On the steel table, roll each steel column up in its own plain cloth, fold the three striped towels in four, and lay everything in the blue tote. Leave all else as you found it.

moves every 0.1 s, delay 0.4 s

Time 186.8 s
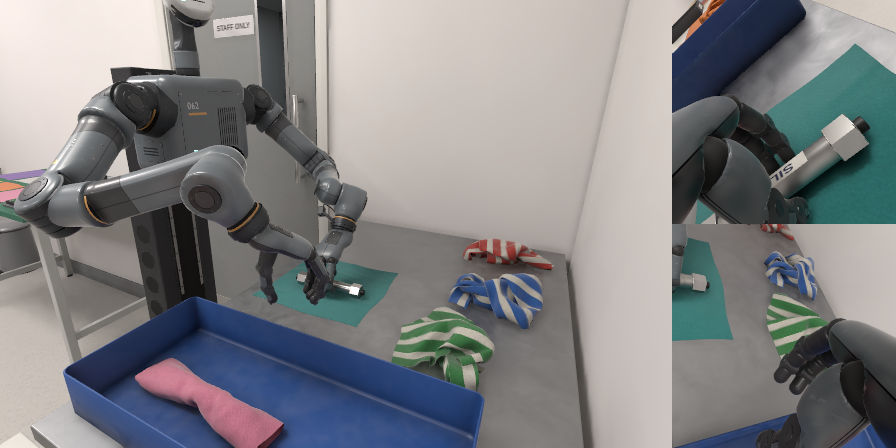C519 R484578389500600500595500532045t517516624i526578625m506578625r485578621e381545408 L497610460500600498547502588033t517478623i526427624m506429625r485429621e489555567

Lm500498500
hold
hold
hold
R503501503 L499492500500499500500
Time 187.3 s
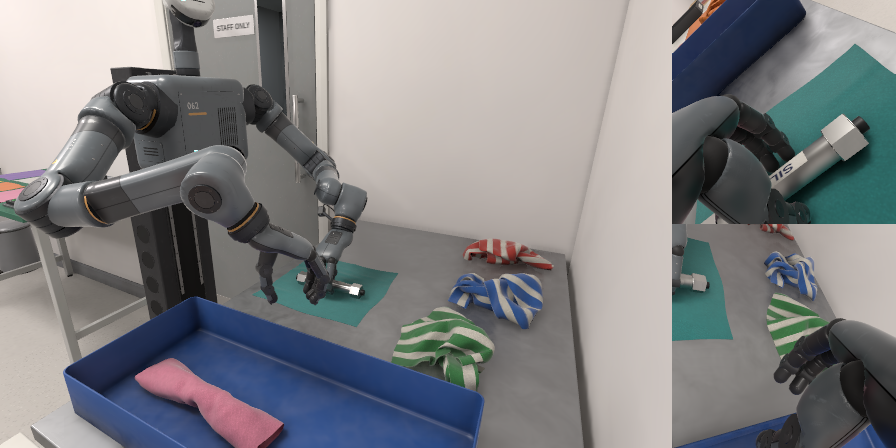C519 R484578389500600500595500532045t517516624i526578625m506578625r485578621e381545408 L497610460500600498547502588041t517482624i526425625m506424625r485425621e489555567

R506502507 L499485500i500499500
R508502510500501500500 L500484501500499500500
R509503511 L500486501500498500500
R510504512 L500488500
R510505513500501500500 L499491500500498500500
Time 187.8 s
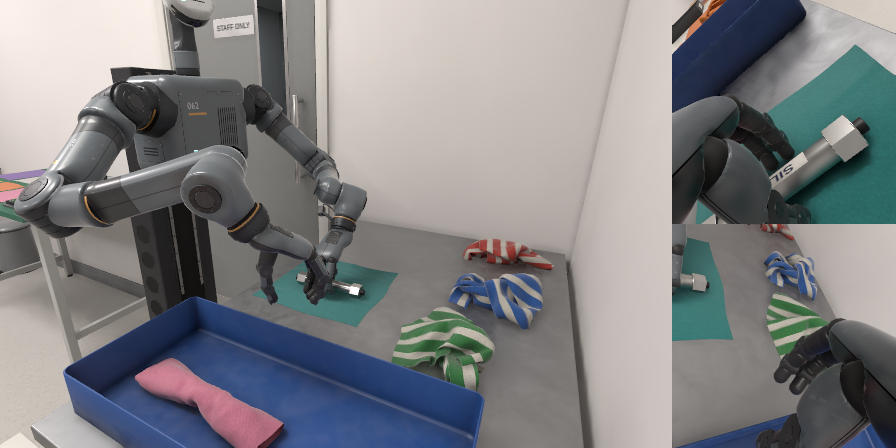C519 R485578389500600500595500532045t517516624i526578625m506578625r485578621e381545408 L496608460499600498547502588044t517483624i526423625m506423625r485423621e489554567

R511506514 L496494500500493500500
R512507516 L492496499500488500500
R513508519500500499500 L487497498500487499500
R515510522 L481497496499486499500
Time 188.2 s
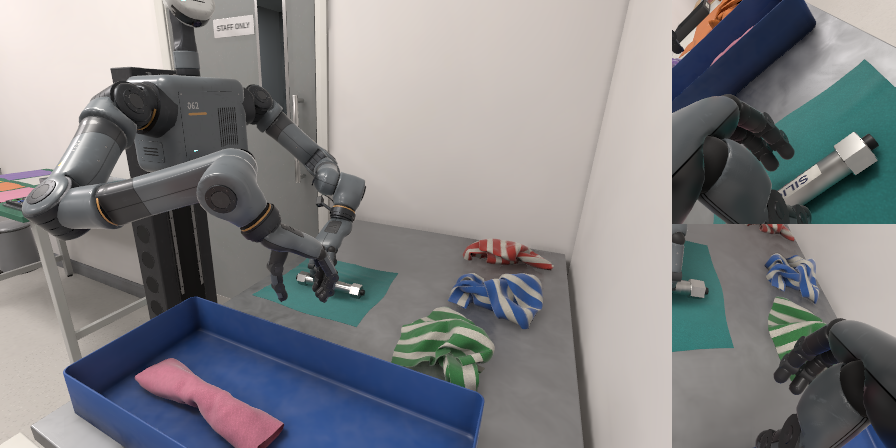C519 R489580394500600500595500531045t517516624i526578625m506578625r485578621e384547409 L497602461500600498545502589044t517484624i526423625m506423625r485423621e490554568

R516512523500501499500 L476498495499486499500
R516513523 L474498495500486499500
R515514523 L473499496500487499500
R515514523 L473499495499487499500
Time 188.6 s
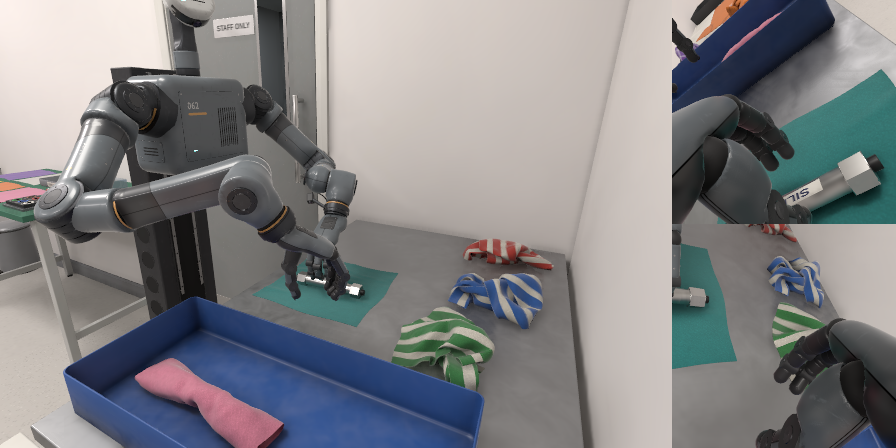C519 R494583401500600501595500531045t517516624i526578625m506578625r485578621e386549410 L493601460501600498532501595044t517484624i526423625m506423625r485423621e488556570

R515514522500501499500 L474499496500486499500
R513515520 L476499497500486499500
R511516518 L478501498500488499500
R510516516 L480505499500490499500
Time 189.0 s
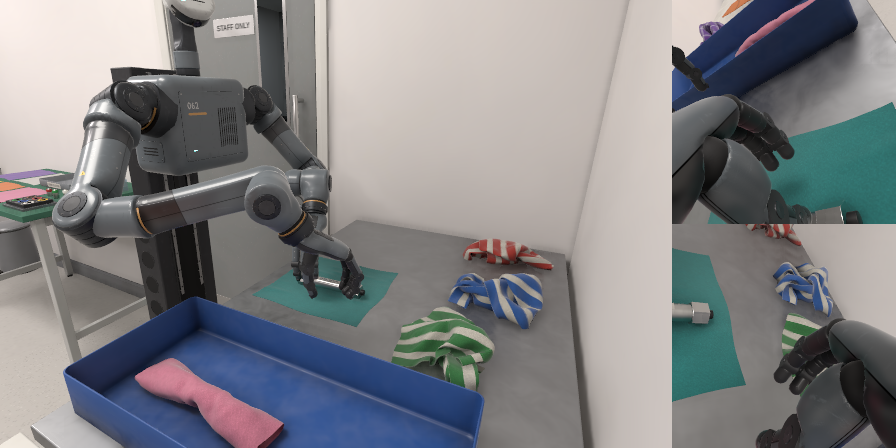C519 R501589412500600501595499530045t517516624i526578625m506578625r485578621e392553415 L481600458502600498509502600044t517484624i526423625m506423625r485423621e478564571

R509518515 L482508500500490499500
R509520515 L483512500501490499500
R508520513 L483514500501490499500
R507519511 L484513501501491499500
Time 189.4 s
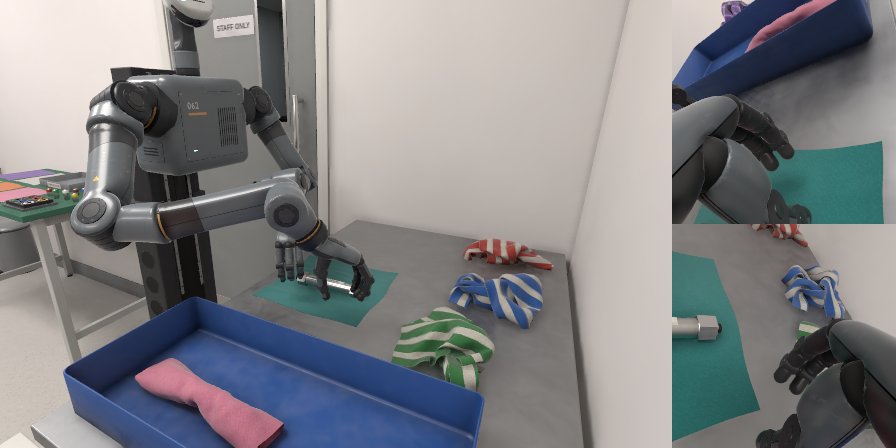C519 R506595419501600501596499529045t517516624i526578625m506578625r485578621e396556418 L472600456504600498491502600044t517484624i526423625m506423625r485423621e472569569

R504511507 L489508501500495500500
R501503503 L496503500
hold
hold
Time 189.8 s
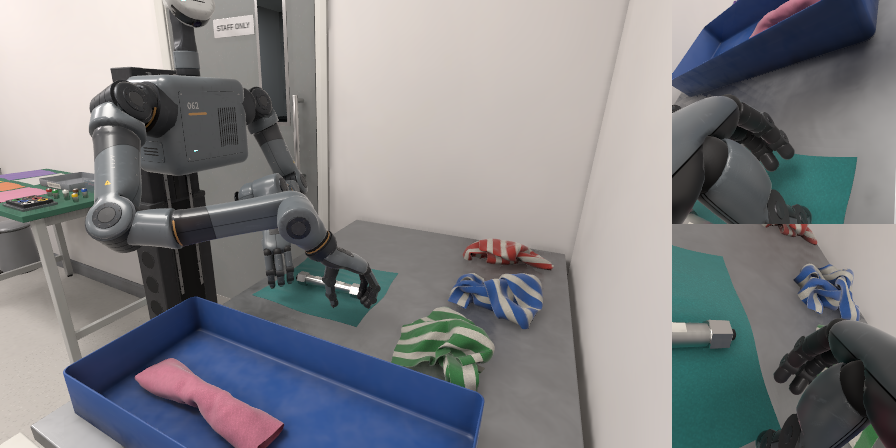C519 R510605426501600501596499529045t517516624i526578625m506578625r485578621e399559422 L464605456505600500474501597044t517484624i526423625m506423625r485423621e461574568

R500504499 L501503500
R500507499 L501506500
R500508500 L501508500
R501508501 L501508500
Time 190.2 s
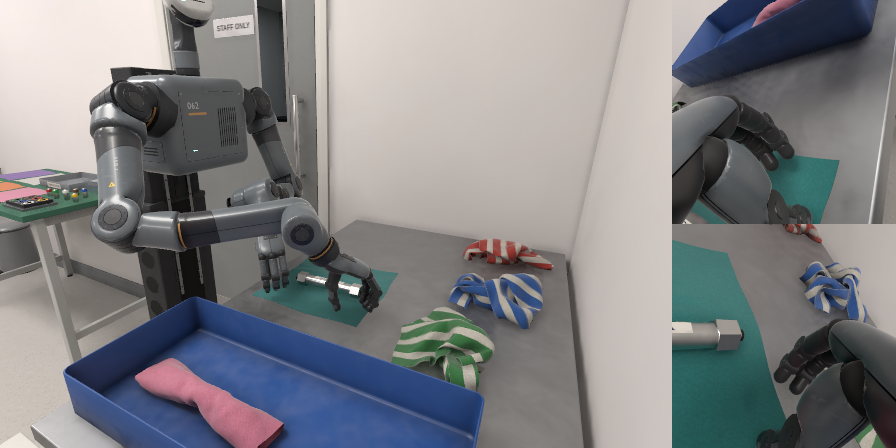C519 R511606427501600500596499529045t517516624i526578625m506578625r485578621e400559423 L462606456505600500471501596044t517484624i526423625m506423625r485423621e460574568

R500508500 L501508499
R500508500 L501507499
R500505500 L501504500
hold
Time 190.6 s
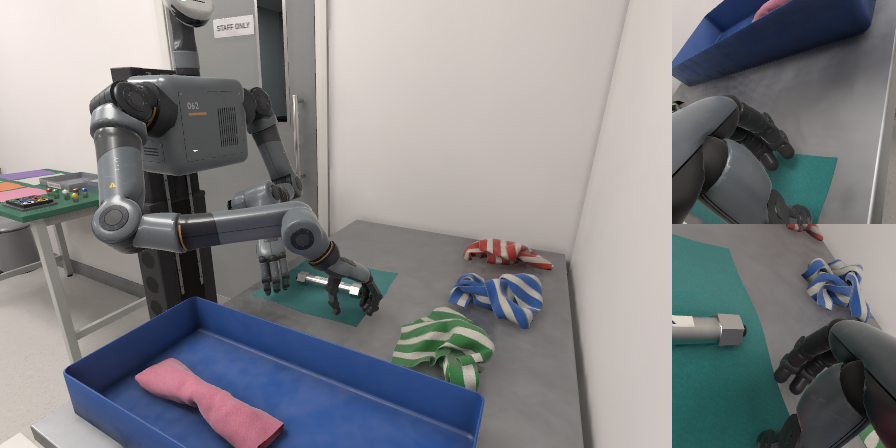C519 R511609427501600501596499529045t517516624i526578625m506578625r485578621e400560424 L463609456505600500472501596044t517484624i526423625m506423625r485423621e460574568

hold
Rt500503500i500498500m500498500r500498500 Lt500498500i500502500m500502500r500501500
Rt501506500i500497500r501494500 Lt501493499i500504499r501506500
Rt500502500i500498500r500498500 Lt501486498i499508499m500504499
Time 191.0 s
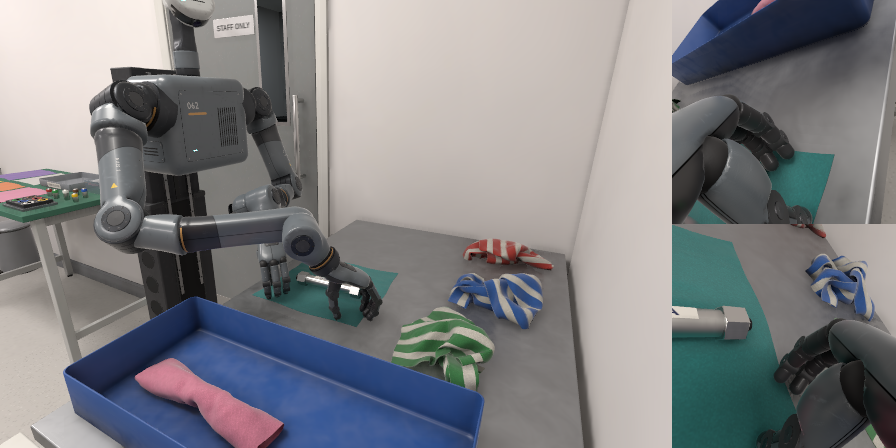C519 R511612427501600500596499529045t516516624i526578625m506578625r485578621e400560424 L463611456505600500472502596045t516484624i526423625m506423625r485423621e460574568

Rt501507499i500496499m500498499r500495500 Lt502481497i499510499m500505499
Rt500502500i500498500m500497500r500499500 Lt502481496i499510498m500506498r500503500
Rt500505500i500497500m500499500r500496500 Lt501487497i499509498m500506499r500504500
Rt499501500i500500501m500499500r500501500 Lt500497500i500505499m500504500r500505500
Rt500506499i500497500m500499500r500497500 Lt499504502i500502501r500505500
Rt500502500i500498500m500498500r500499500 Lt499506502i500500501
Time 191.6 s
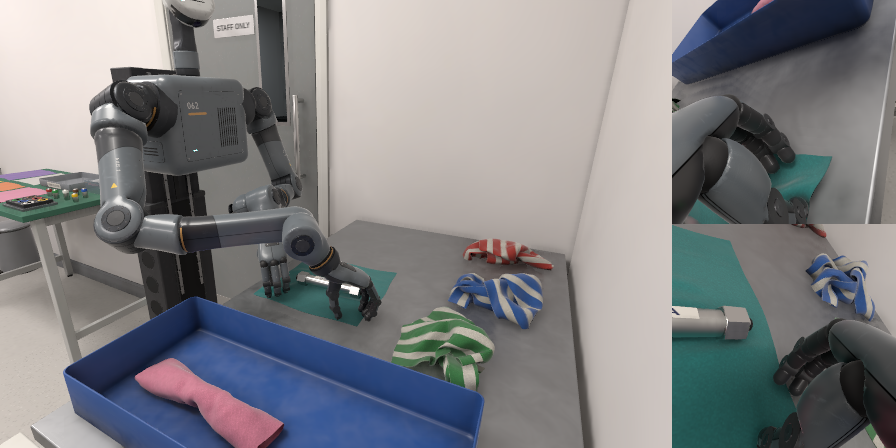C519 R511612427501600500596499529038t517520623i526574624m506575624r485573621e400560424 L463611456505600500472502596024t518470621i526430624m506428624r485429621e460574568

Rt500503499m500499500r500496500 Lt499507502i500498501m500499501r500501500
Rt500510499i500495499m500498500r500496500 Lt499508502i500496501m500498501r500496500
Rt499502500i500498500m500499500r500499500 Lt499510502i501494501m500497501r499494500
Rt500507499i500495499m500498500r500497500 Lt500509502
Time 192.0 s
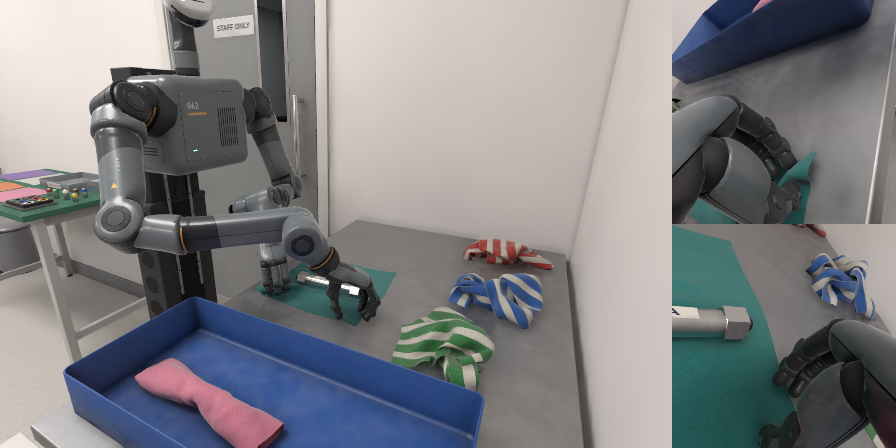C519 R511612427501600500596499529034t517522623i526572625m506573624r485571621e400560424 L463611456505600500472502596014t518465621i525436623m506433623r486434621e460574568

Rt499495501i500503501r500503500 Lt500509501i500495500m500498500
Lt500508501i500497501
Rt499493501 Lt500508501
Rt500498501i500499500m500498501r500499500 Lt500503501i500501500m500502500r500502500
